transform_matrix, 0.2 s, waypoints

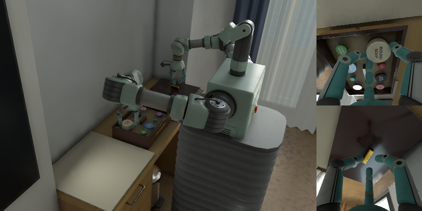R 465 -509 71, 0 0 -100, 0 -100 0, 32, tips 0 -24 147, 21 12 146, -20 12 147. L 474 28 83, -1 0 -100, 91 41 -1, 42, tips 0 59 147, 12 -8 147, -12 -7 147. Base. Camera -150 1165 985, 34 -78 -52, -90 -42 5
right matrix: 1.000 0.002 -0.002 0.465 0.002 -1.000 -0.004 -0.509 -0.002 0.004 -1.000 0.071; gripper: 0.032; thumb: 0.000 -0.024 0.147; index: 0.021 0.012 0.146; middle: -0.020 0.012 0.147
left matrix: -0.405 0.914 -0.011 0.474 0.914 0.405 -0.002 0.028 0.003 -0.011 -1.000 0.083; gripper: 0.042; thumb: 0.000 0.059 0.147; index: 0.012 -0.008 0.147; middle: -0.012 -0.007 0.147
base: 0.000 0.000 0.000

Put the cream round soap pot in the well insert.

right matrix: 1.000 0.002 -0.002 0.465 0.002 -1.000 -0.004 -0.510 -0.002 0.004 -1.000 0.071; index: 0.021 0.013 0.147; middle: -0.020 0.012 0.146
left matrix: -0.405 0.914 -0.007 0.474 0.914 0.405 -0.003 0.028 0.000 -0.008 -1.000 0.081; gripper: 0.027; thumb: 0.000 0.054 0.147; index: 0.011 -0.005 0.146; middle: -0.011 -0.005 0.146
